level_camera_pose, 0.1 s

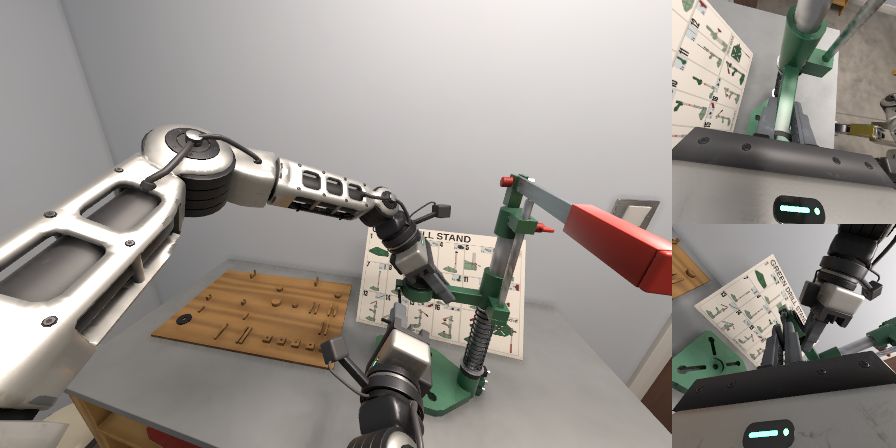R 106 275 307, 30 -2 95, 28 -95 -11, 4. L 209 268 358, 64 74 -19, -30 1 -96, 20. Base. Head 22 20. Camera 511, 0 34 94, 100 0 0
R526569327530498595528405489004 L552567340564574481470501404020 B500500500 E500500

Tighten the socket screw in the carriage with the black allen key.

R526569326530499595527404490000 L552567339564575481470501405000
